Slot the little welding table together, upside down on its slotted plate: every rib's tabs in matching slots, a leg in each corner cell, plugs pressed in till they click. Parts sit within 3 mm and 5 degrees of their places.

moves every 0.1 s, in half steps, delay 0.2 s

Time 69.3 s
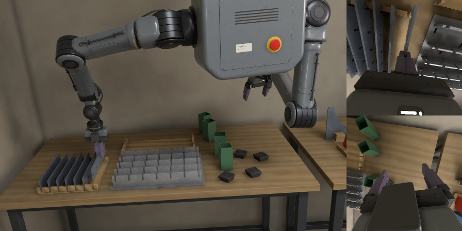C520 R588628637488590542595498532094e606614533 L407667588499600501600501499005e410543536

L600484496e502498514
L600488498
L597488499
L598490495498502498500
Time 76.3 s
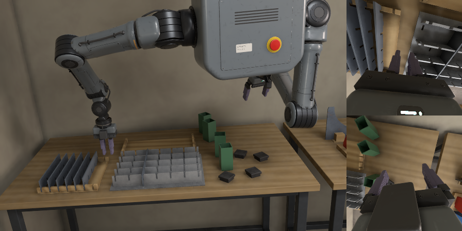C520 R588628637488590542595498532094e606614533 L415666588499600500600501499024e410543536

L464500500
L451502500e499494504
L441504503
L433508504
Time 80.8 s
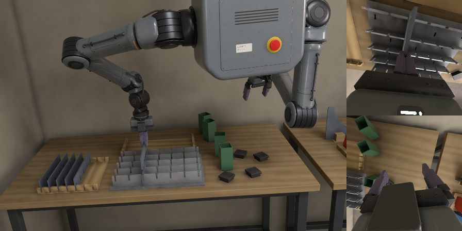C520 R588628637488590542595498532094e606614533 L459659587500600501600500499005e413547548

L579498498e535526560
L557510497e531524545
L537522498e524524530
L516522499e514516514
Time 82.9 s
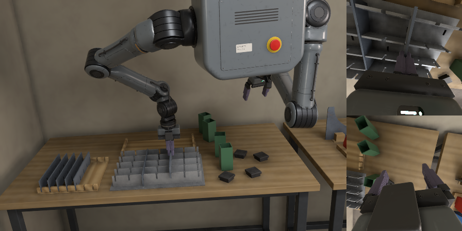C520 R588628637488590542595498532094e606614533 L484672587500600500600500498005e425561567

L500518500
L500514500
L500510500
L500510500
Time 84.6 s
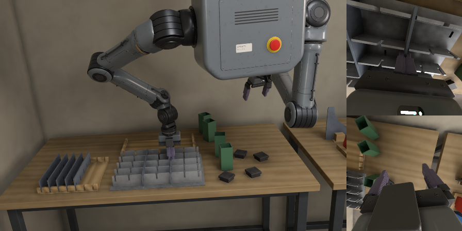C520 R588628637488590542595498532094e606614533 L484679587500600500600500498005e427565567

hold
L500496500
L500486500
L498472500
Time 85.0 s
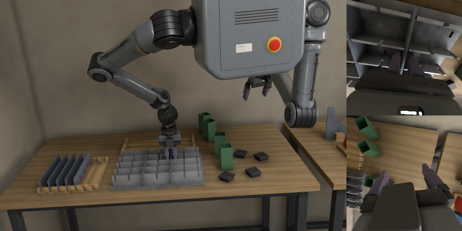C520 R588628637488590542595498532094e606614533 L484679587500600500600500498024e427565567

L496456499
L484448501
L457452501
L429464501
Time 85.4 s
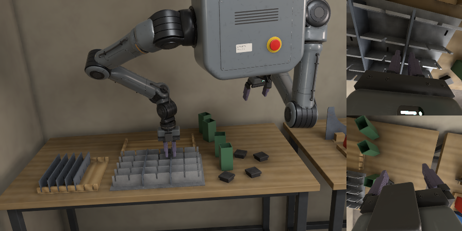C520 R588628637488590542595498532094e606614533 L484672587500600501600500498024e425562566

L409480502
L402492503
L400494504
L398494504
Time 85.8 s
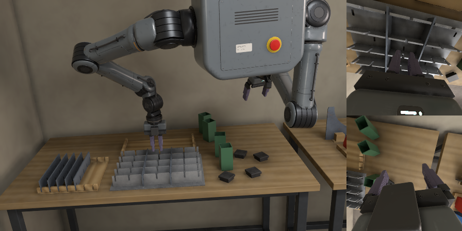C520 R588628637488590542595498532094e606614533 L467665587500600500600500498024e417553556

L396494502e481466454
L398494502e486474459
L398494504e488480460
L398494502
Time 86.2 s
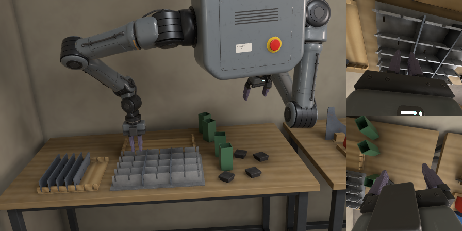C520 R588628637488590542595498532094e606614533 L445664588500600500600500498024e411546544

L400494504
L404494503
L415494503
L427498503
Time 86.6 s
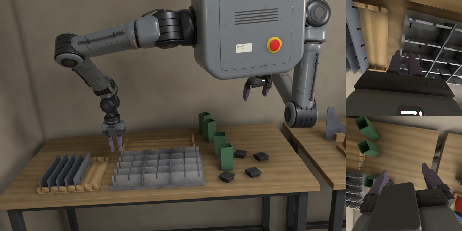C520 R588628637488590542595498532094e606614533 L422663588500600500600500498024e409542536

L443506501
L462514500
L482516499
L496514499
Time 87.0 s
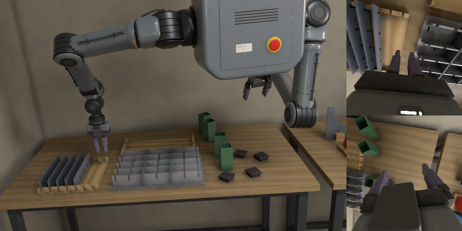C520 R588628637488590542595498532094e606614533 L407663589500600500600500498024e409542535

L500508502
L500504502
hold
hold
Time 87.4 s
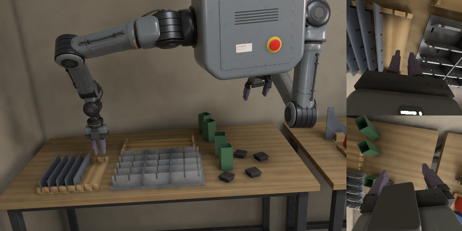C520 R588628637488590542595498532094e606614533 L406665589500600500600500498024e410543536

L490500498500498500500
L476500500
L462502500
L453502501
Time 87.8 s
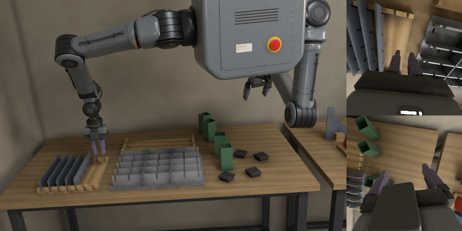C520 R588628637488590542595498532094e606614533 L405666588500600500600500499024e410543536

L441504501
L433508502
L443524501
L460540500
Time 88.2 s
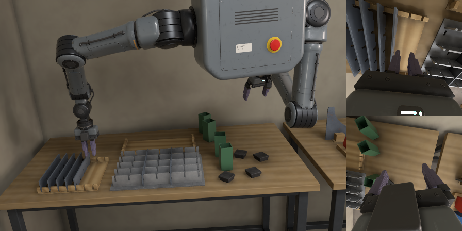C520 R588628637488590542595498532094e606614533 L393666589500600500600500499024e410544538

L482544499
L494540501e512520526
L498530502
L500518500
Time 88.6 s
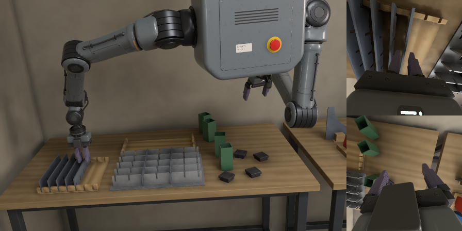C520 R588628637488590542595498532094e606614533 L386675589500600500600500499024e412549544

L500510498
L500504500
hold
hold
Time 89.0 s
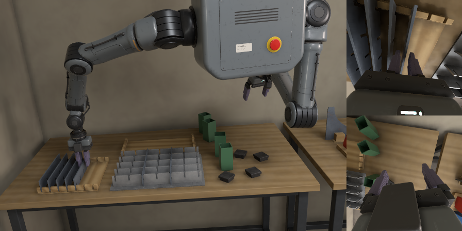C520 R588628637488590542595498532094e606613533 L386678588500600500600500499024e414552547

hold
L500500500498500500476
hold
hold
hold
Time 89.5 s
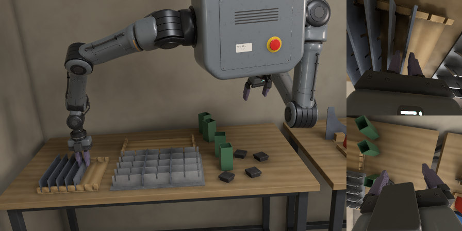C520 R588628637488590542595498532094e606613533 L386678589500600499600500499024e414552547

hold
hold
hold
hold
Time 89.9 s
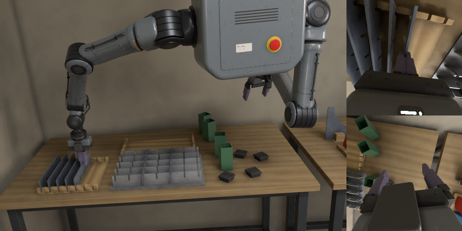C520 R588628637488590542595498532094e606613533 L386678589500600499600500499005e414552547

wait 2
L500486500
L500470500
L502450500
L510438500
L538442500
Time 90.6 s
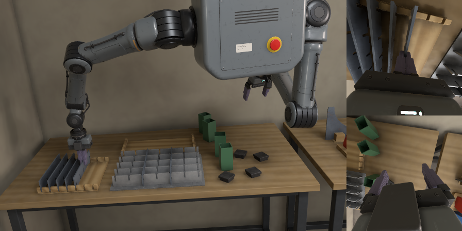C520 R589628637488590542595498532094e606614533 L386676589499600500600501499005e413550546

L567458496
L592474496500500500500
L602484498
L604486498
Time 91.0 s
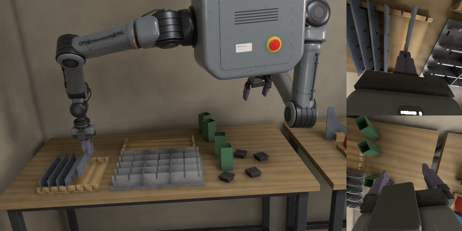C520 R588628637488590542595498532094e606613533 L394664588500600500600500499005e410543537

L604488496
L604490496
L606492498
L606494498e506508529
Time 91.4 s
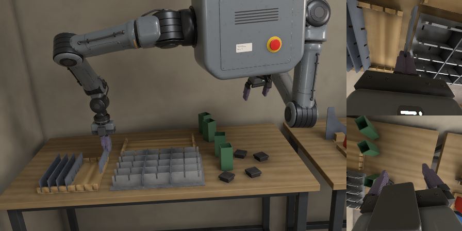C520 R588628637488590542595498532094e606613533 L417661588499600500600501499005e409541534

L604494496e508510538
L604494496e511514544
L606494496e515520549
L606494496e521524558
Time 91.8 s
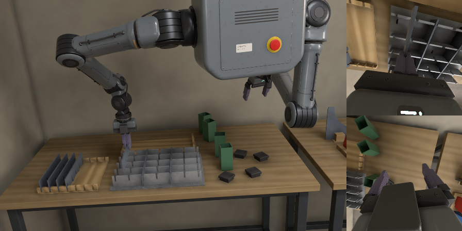C520 R589628637488590542595498532094e606614533 L440660588499600500600501499005e410543539

L604494496e526524565
L604494496498502500500e532528570
L606494496e539530575
L606494498e550532581
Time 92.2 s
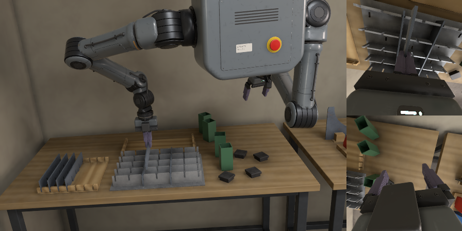C520 R589628637488590542595498532094e606614533 L464660587499600500600501499005e414548551

L604494496e556534580
L604494496e564534579
L602494496e573532576
L596496497e574530568
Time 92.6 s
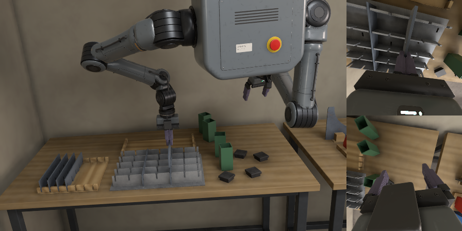C520 R588628637488590542595498532094e606614533 L487659587499600500600501499005e424555569

L583500497e570528556
L559510499498500500500e553524537
L536520500e536522518
L516522499e517516505
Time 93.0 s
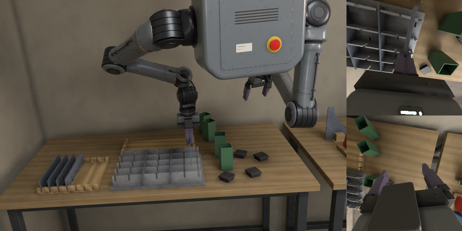C520 R589628637488590542595498532094e606614533 L508659586499600500600501499005e440562584

L504516499e506508499
L500508500e500504498
L500502500e500502500
Le500498502
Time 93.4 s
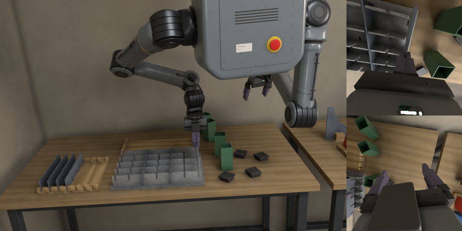C520 R588628637488590542595498532094e606613533 L513664586499600499600501499005e445566586

hold
hold
hold
L500504502
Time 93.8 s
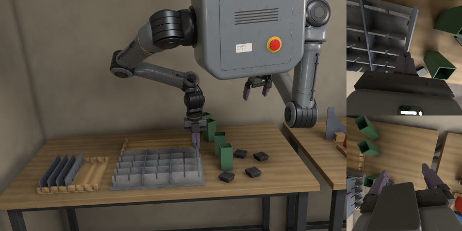C520 R588628637488590542595498532094e606614533 L513664586499600499600501499005e445566586

L499512504
L500518502
L498522500
L498524500
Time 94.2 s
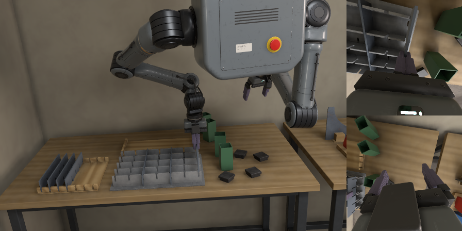C520 R588628637488590542595498532094e606614533 L513666586499600499600501499005e445567585

L498524502
L500524500
L500524500
L500522500
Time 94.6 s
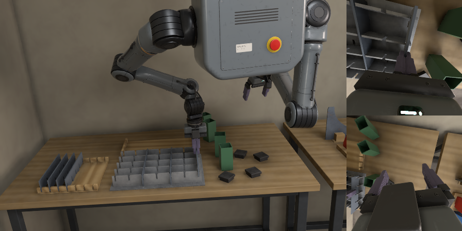C520 R588628637488590542595498532094e606614533 L513672587499600499600501499005e446570584

L500518500
L500512500
L500510500
L500510500
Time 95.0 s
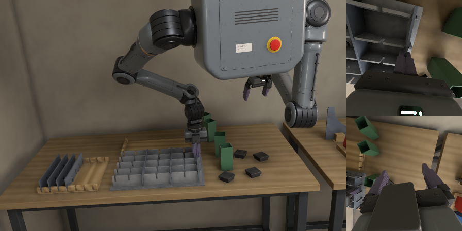C520 R588628637488590542595498532094e606614533 L513678586499600499600501499005e447573583

L500508500
L500504500
hold
hold
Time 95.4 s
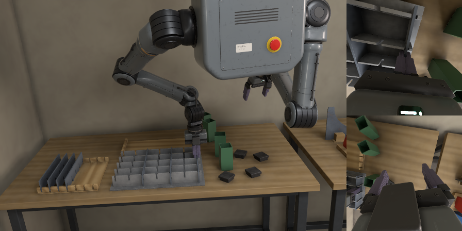C520 R588628637488590542595498532094e606614533 L513679587499600499600501499005e448574583

hold
hold
L500498500
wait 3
L500500500500500500519
hold
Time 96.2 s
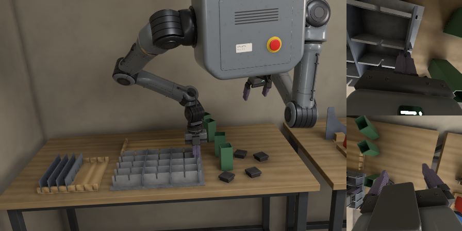C520 R588628637488590542595498532094e606614533 L513679587500600500600500499005e447574583

hold
hold
hold
hold
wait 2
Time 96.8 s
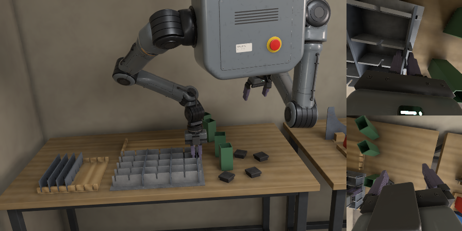C520 R588628637488590542595498532094e606614533 L513679587499600499600500499024e447574583

L500496500
L500486500
L498472500
L496454499
L484446501
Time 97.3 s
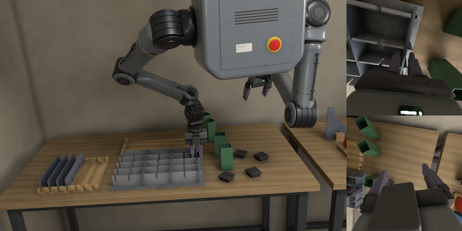C520 R588628637488590542595498532094e606614533 L513678586499600499600501499024e447573583

L453454503
L423468502
L405484501
L398494502
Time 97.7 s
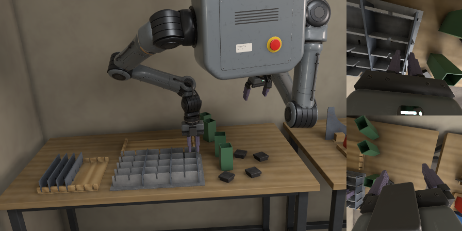C520 R589628638488590542595498532094e606614533 L508668587500600500600500499024e441567582

L396496504
L396496504e440456434
L396496502e448458433
L396496504e456462432
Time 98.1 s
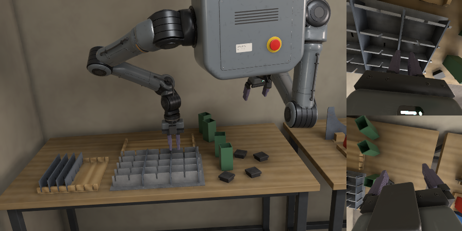C520 R588628637488590542595498532094e606614533 L486665587500600499600500499024e425558568

L394496504e462464433
L396496504
L396496504
L396496504
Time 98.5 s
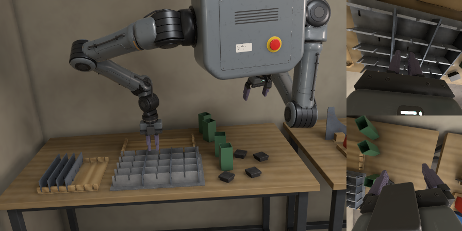C520 R588628637488590542595498532094e606613533 L466664587500600499600500499024e415549553

L396496504
L396494502
L396494502
L396496504
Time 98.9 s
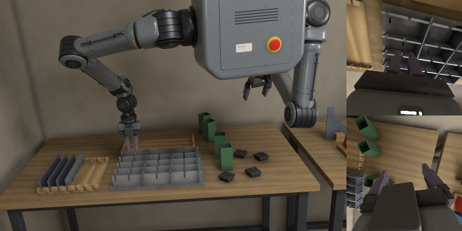C520 R588628637488590542595498532094e606614533 L440663588500600499600500499024e411544541

L398496504
L402496503
L411496502
L425500502e501494506
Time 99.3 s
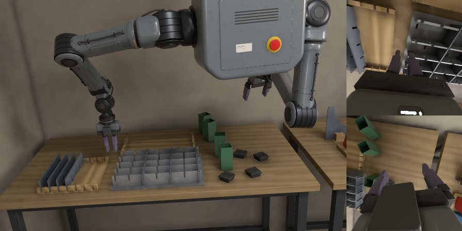C520 R588628637488590542595498532094e606614533 L417662588500600499600500499024e409542535

L441506503
L459512504
L482516499
L496514499
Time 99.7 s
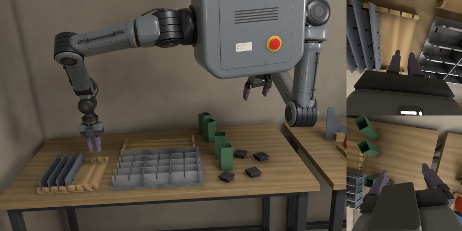C520 R588628637488590542595498532094e606613533 L400662589500600499600500499024e409541536

L500510500
hold
L500502500
hold
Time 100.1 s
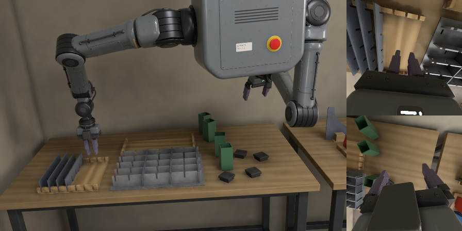C520 R588628637488590542595498532094e606613533 L397665589500600499600500499024e410543538

hold
L490500500
L476500500502498500500
L462500500
L451502500
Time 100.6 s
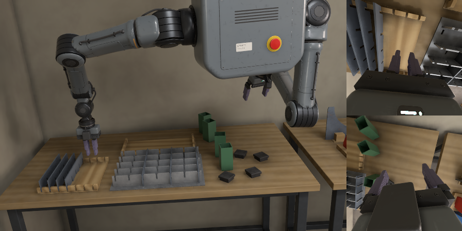C520 R588628637488590542595498532094e606613533 L397666589500600499600500499024e410543538

L441504503
L433508500
L443524499
L462540500
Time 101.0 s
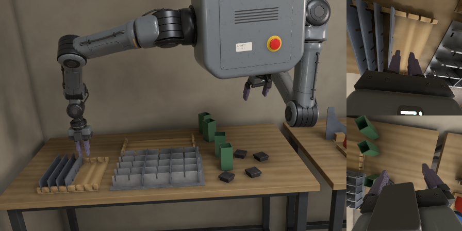C520 R588628637488590542595498532094e606613533 L386666589500600500600500500024e411544541

L482546501
L494542499
L498530500
L500518500
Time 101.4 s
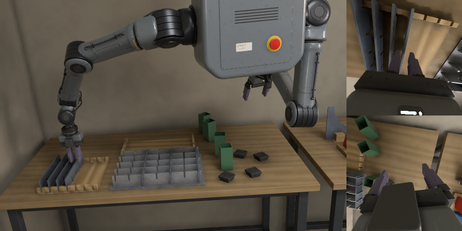C520 R588628637488590542595498532094e606613533 L377673589500600500600500499024e414552548

L500508500
L498504500
hold
hold
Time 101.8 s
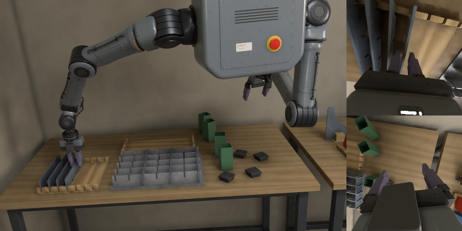C520 R588628637488590542595498532094e606613533 L377678589500600500600500499024e416555550

hold
L500500500500500500476
hold
hold
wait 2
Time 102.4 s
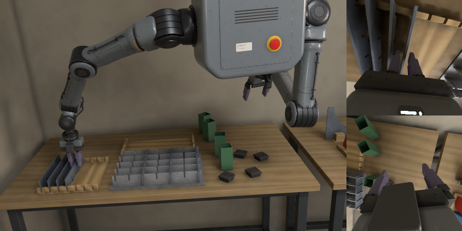C520 R588628637488590542595498532094e606613533 L376678589499600500600501500024e416556550

hold
hold
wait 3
L500484500
L502468500
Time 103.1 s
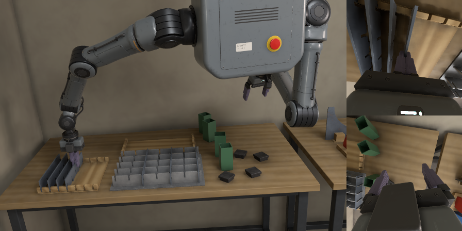C520 R588628637488590542595498532094e606613533 L376678589499600500600501499005e416556550

L504448501
L514438500
L543446499
L575458498
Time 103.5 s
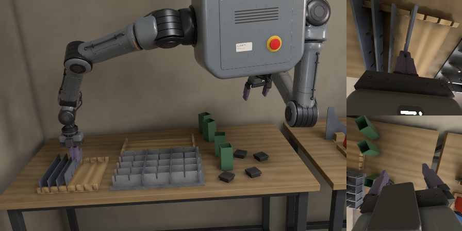C520 R588628637488590542595498532094e606613533 L377671589499600501600501499005e413550547

L598474497
L606484498
L610488497
L610490497e497490493
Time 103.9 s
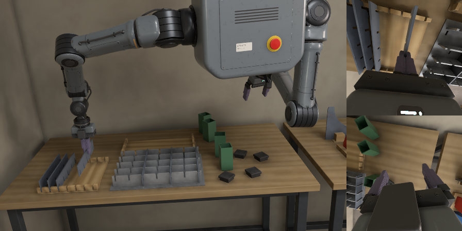C520 R588628637488590542595498532094e606613533 L395663588499600500600501500005e410542537

L608490497e499496504
L608490499e501500508
L610492497e503504519
L610494497e506508529
